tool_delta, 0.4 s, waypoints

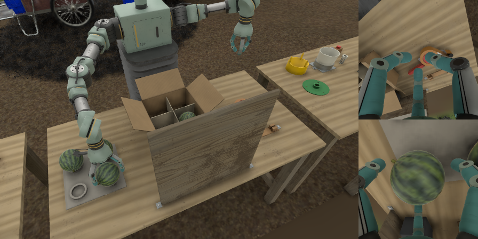R -335 839 483, 3 98 -18, 41 15 90, 120, tips 0 -68 146, 59 34 147, -59 34 147. L 306 613 1065, 0 100 0, 92 0 38, 28, tips 0 22 146, 19 -11 147, -19 -11 147. Base. Camera 921, -2 73 68, 100 2 0

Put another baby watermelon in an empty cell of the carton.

R500500503500501500492t500505500i496498500m504498500 L500500500500501500500t500501500i500499499m500500500 B500500500
